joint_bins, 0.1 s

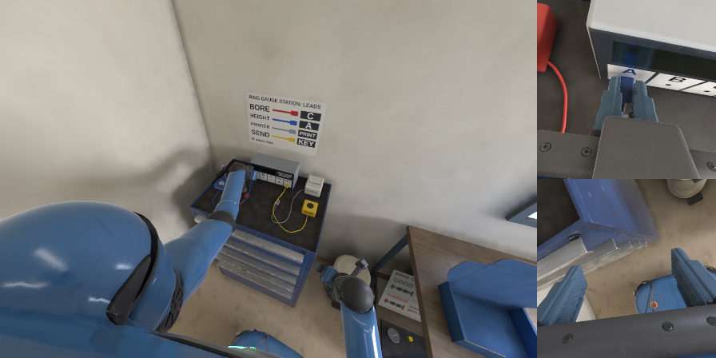R joints -27 -11 132 -2 -93 -140, 408 -60 68, 43 17 -89, -18 -95 -27, 94. L joints 23 42 48 17 -50 -26, 774 457 55, 68 5 -73, 6 -100 0, 15. Torso joints 796. Base. Camera 107 37 767, 65 32 -69, 44 -90 0

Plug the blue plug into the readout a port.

128 129 127 128 128 128 255 128 129 126 128 129 128 75 128 128 128 128
